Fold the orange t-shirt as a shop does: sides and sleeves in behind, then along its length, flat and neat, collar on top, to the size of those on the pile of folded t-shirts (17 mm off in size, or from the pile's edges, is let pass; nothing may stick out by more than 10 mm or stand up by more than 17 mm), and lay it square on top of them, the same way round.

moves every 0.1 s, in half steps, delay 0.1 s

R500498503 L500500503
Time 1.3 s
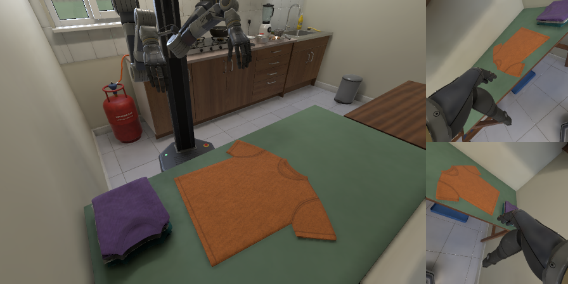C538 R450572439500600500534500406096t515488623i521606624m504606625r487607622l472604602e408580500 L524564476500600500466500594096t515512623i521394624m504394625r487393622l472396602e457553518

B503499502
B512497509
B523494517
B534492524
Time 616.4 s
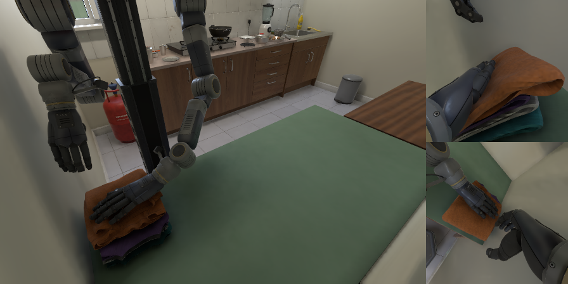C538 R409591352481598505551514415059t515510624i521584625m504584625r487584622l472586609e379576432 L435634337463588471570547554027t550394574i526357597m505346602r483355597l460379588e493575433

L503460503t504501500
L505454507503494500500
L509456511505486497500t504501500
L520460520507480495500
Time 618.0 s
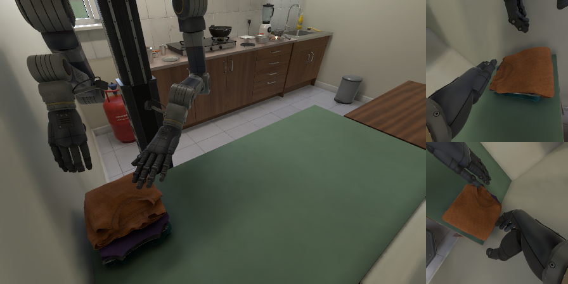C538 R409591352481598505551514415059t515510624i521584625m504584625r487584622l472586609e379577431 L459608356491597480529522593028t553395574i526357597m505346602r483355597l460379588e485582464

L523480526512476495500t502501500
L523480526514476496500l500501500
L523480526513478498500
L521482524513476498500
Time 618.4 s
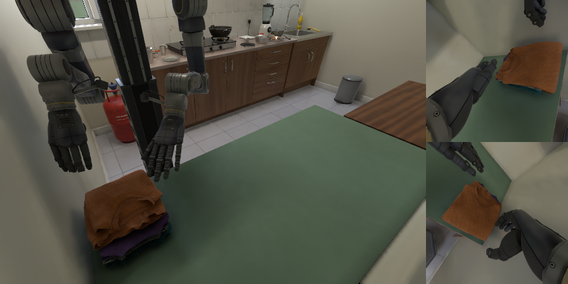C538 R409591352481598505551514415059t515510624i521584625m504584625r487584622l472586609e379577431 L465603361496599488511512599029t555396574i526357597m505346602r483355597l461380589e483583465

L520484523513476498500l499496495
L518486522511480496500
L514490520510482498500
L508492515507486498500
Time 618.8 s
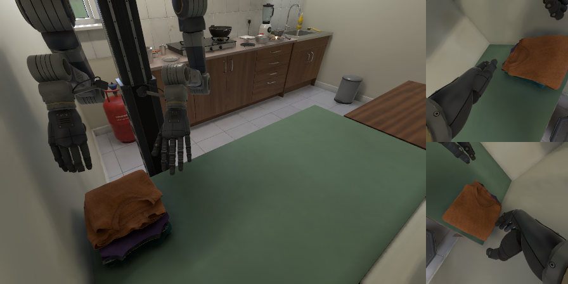C538 R409591352481598505551514415059t515510624i521584625m504584625r487584622l472586609e379577431 L470600366499600496494504600029t556396574i526357597m505346602r483355597l460380589e484582463

L505494510505490497500
L503496505
hold
L500500503501500501500
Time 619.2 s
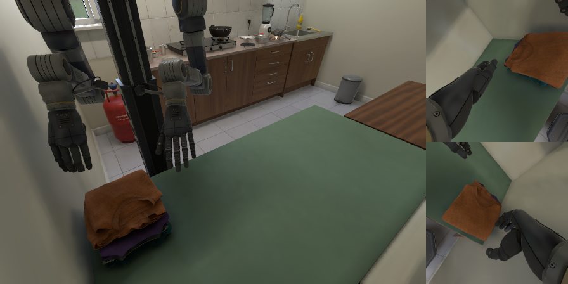C538 R409591352481598505551514415059t515510624i521584625m504584625r487584622l472586609e379577431 L471599368500600499488501599029t556396574i526357597m505346602r483355597l460380588e486582462

hold
hold
R505500497499498499500t500501500i500499500
R514500491500498497500t500503500i500497500m500497500r501498500l500497500
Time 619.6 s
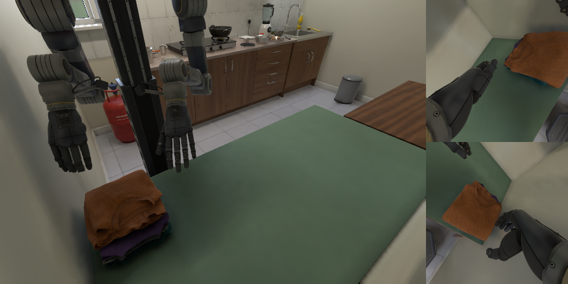C538 R409591352481598505551514415059t515510624i521584625m504584625r487584622l472586609e379577431 L471599368500600500488500599029t556396574i526357597m505346602r483355597l460379588e486582462

R523500483501498496500t500505500m500499500
R531502477501498496500t500503500i500497500m500497500r500497500l500497500
R539506471501496493500t500502500m500499500r500496500l500497500
R543510466502496491500t500507499i500496500m500497500r500494500l500495500 L500498503
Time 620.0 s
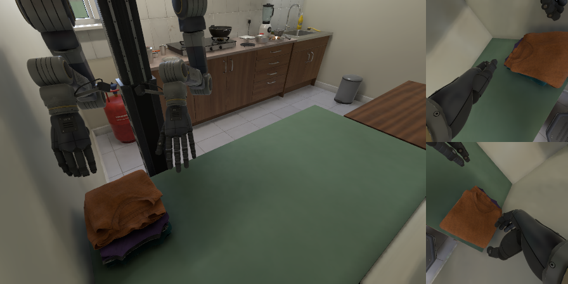C538 R415592347484599505553513416053t515513624i521581625m504582625r488582622l472583609e381579426 L471599368500600500488500599029t556396574i526357597m505346602r483355597l460379588e486582462

R545512467502496491500t500504500i500495500m500495500r500495500
R545514467499496492500t500504500i500495500r500495500l500495500
R543516469499496492500t500503500i500495500m500495500r500496500l500496500
R542518470502496491500t500503500i500495500m500496500r500495500l500495500
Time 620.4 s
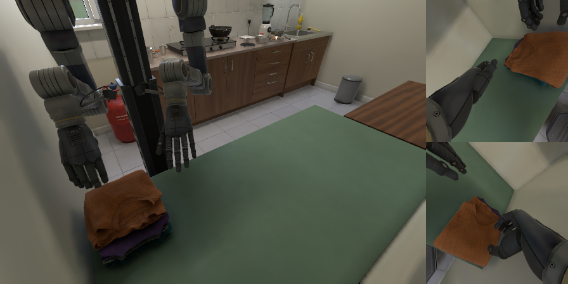C538 R425595339490599506556511418042t515518624i521575625m504577625r488575622l472577609e386581417 L471599368500600500488500599029t556396574i526357597m505346602r483355597l460379588e486582462

R542518470502496491500t500503500i500495500m500496500r500496500
R544520472499496492500t500503500i500495500m500496500r500496500l500496500
R545526473498498493500t500504500i500497500m500496500
R545530473498498493500t500504500i500497500m500496500r500497500l501497500
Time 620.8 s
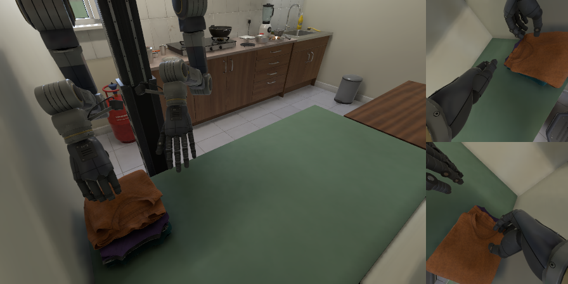C538 R435600332496600507559508420033t515522624i521569625m504571625r488570622l472572609e390582410 L471599368500600500488500599029t556396574i526357597m505346602r483355597l460379588e486582462

R540534476500498494500t500504500m500496500
R533538481501498493500t500502500m499500500
R522538490500500494500t500507499i500495499m500499500
R510536498t500502500i500499500
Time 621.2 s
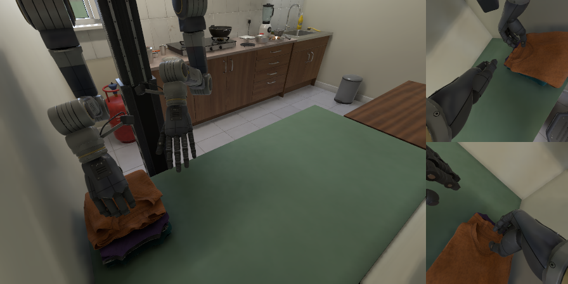C538 R444608327500600508561506421026t516526624i521566625m504568625r488567622l473570609e392583406 L471599368500600500488500599029t556396574i526357597m505346602r483355597l460379588e486582462

R504528501t500507498i500496499m500497499
R501520501t499498500i500502500m500499500
R499510501
Rt500496501i500503501 Ll500501500
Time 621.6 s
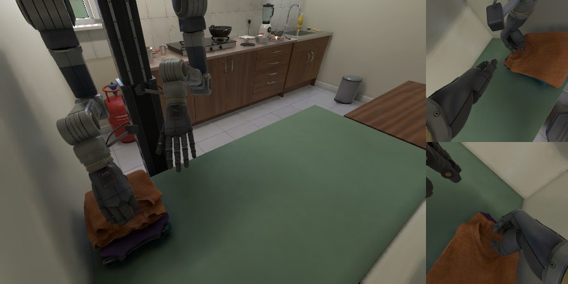C538 R445614327501600507560505420020t515530623i521564625m504566625r488567622l473569609e391583408 L471599368500600500488500599029t556396574i526357597m505346602r483355597l460379588e486582462

Rt500498501
hold
Ll499496495
hold
hold
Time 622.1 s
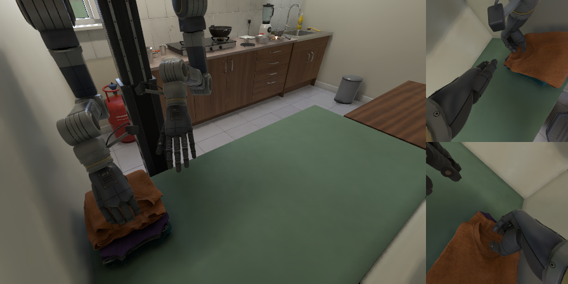C538 R445614327501600507560505420025t515527624i521566626m504567625r488567622l473569609e391583408 L471599368500600500488500599029t556396574i526357597m505346602r483355597l461381590e486582462

R500498503
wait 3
R499500501
R499504501
R499508501
R500508503
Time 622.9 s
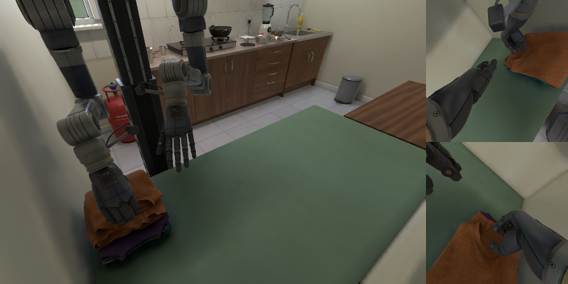C538 R445615327501600507560505420025t515527624i521566626m504567625r488567622l473569609e391583408 L471599368500600500488500599029t556396574i526357597m505346602r483355597l460380588e486582462

R500508503
R500508503
R499508501
R499508501
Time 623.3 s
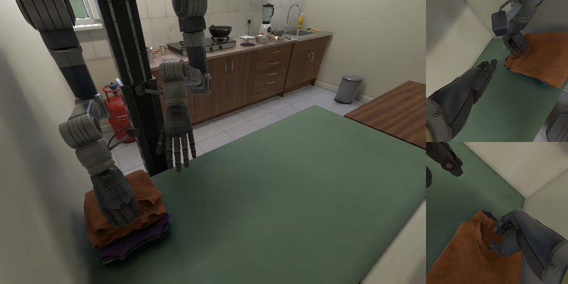C538 R445617327501600507560505420025t515527624i521566626m504567625r488567622l473569609e390583409 L471599368500600500488500599029t556396574i526357597m505346602r483355597l460379588e486582462

R499508501
R500508503 Ll500498497
R500508503
R499508501
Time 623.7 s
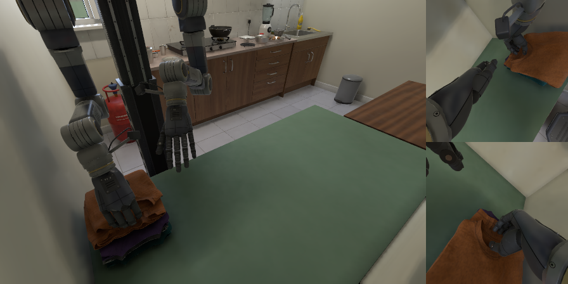C538 R445619327501600507560505420025t515527624i521566626m504567625r488567622l473569609e390582409 L471599368500600500488500599029t556396574i526357597m505346602r483355597l460379588e486582462

R499508501
R499510501
R499498501m500501501
hold
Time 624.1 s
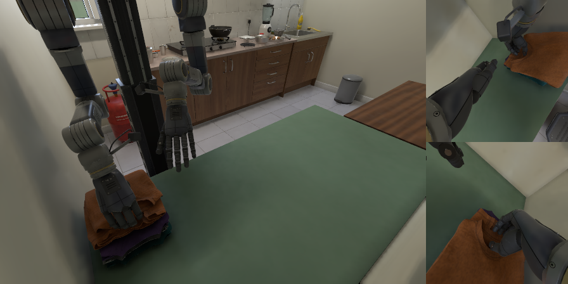C538 R445620327501600506560504420024t515527625i521565625m504566624r488567622l473569609e390582409 L471599368500600500488500599029t556396574i526357597m505346602r483355597l461380588e486582462

Ri500501500
hold
hold
hold
R500502503499500499500m500501501
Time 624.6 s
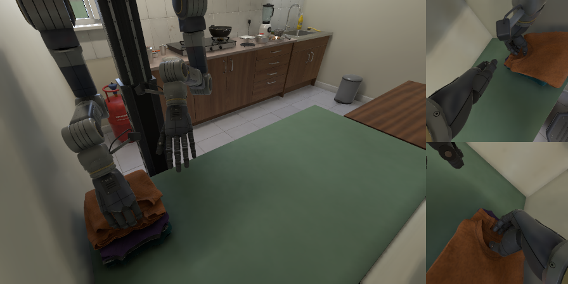C538 R445619327501600507560505420024t515527625i521567625m504566625r488567622l473569609e390583409 L471599368500600500488500599029t556396574i526357597m505346602r483355597l461380588e486582462

R500504503497500497500t500501500r500497500l500497500
Rt501507499i500497500m500499500r500494500l500494500
Rt501512497i500494499m500498499l500494500
R499504501t501515496i500493498m500496499r500496500
